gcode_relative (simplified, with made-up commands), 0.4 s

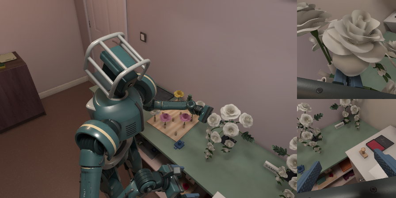R 439 -176 412, 63 59 -51, 68 -73 0, 110. L 512 367 290, 93 -36 0, -19 -50 -84, 4. Base. Camera 451 -627 1147, -31 73 -61, 92 40 2

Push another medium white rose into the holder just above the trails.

T2 G91 G1 X11.4 Y10.4 Z-9.3 A0.0 B0.0 C0.0 S0.4
M100 (base) -0.4 -0.3 0.0
